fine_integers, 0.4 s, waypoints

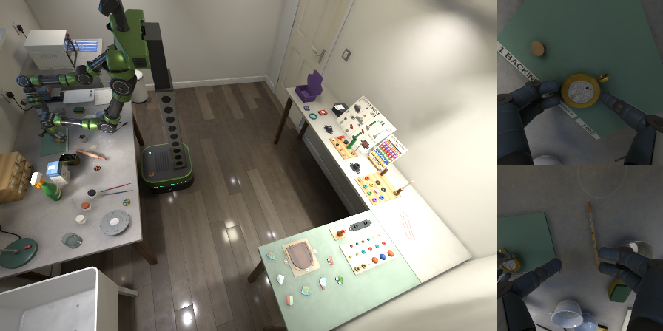R 731 -128 93, 0 1 -100, 11 -99 -1, 47, tips 0 -33 130, 12 32 131, -12 32 131. L 663 57 16, 0 0 -100, 81 -59 0, 54, tips 0 36 133, 12 -36 135, -12 -35 134. Base. Camera -150 1447 1342, -28 -53 -80, -94 30 14
73133,-12753,9270,-31310,-1662,65,4746,0,-3281,12960,1151,3176,13071,-1151,3173,13064,66317,5750,1642,28005,14214,12,5395,0,3577,13312,1151,-3554,13455,-1152,-3503,13435,0,0,0

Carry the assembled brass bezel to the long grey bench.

73195,-12759,9186,-31342,-1809,129,4772,0,-3290,12955,1151,3251,13065,-1152,3248,13058,66278,5786,1265,28026,14198,22,4409,0,3077,13112,1152,-3004,13255,-1151,-3074,13153,-3,1,0
